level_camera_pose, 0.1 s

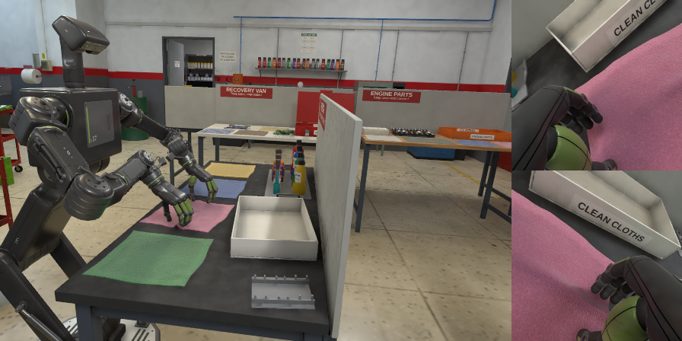R -243 458 1071, 4 100 8, 97 -2 -25, 47, tips 15 16 125, 21 78 125, 4 79 125, -12 79 121, -28 81 109. L -197 457 1272, 0 100 -10, -97 3 24, 48, tips 15 -15 124, 21 -78 126, 4 -78 125, -13 -79 121, -28 -81 109. Base. Camera 481, 1 25 97, 100 -4 0
R439615518504600508597498475047t500500500i500500500m500500500r500500500l500500500 L451614568500600490403503524048t500500500i500500500m500500500r500500500l500500500 B500500500

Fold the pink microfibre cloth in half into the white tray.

R438616518504600508596498474048 L451615568500600490403503526049m500499500
